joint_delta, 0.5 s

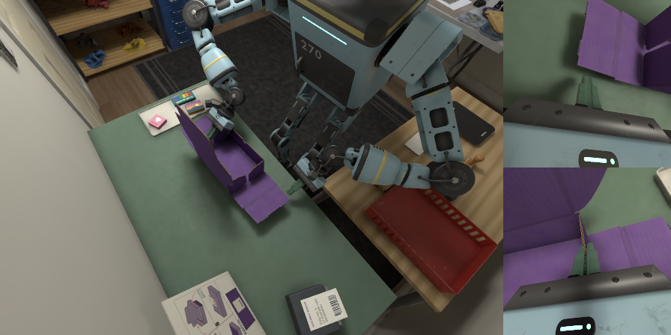R joints 96 34 -120 110 3 -68 122, 525 -152 48, 78 5 -62, -6 -99 -14, 2. L joints 53 60 -71 129 9 -62 77, 425 230 52, 64 -13 -76, -9 -99 9, 0. Torso joints 443. Base. Camera 789 378 857, -35 -34 -87, -75 66 4

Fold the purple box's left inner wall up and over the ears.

R495497499493503501502498 L449450509408347568554500 B500500500
